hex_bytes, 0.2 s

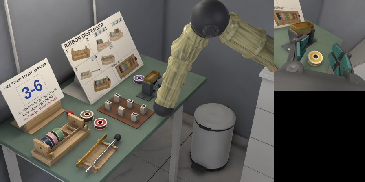R 133 1073 1519, 10 31 94, 99 0 -11, 70. Camera 1153, 0 58 81, 100 0 0

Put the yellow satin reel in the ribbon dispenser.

7C480B81580F8277FD5FC
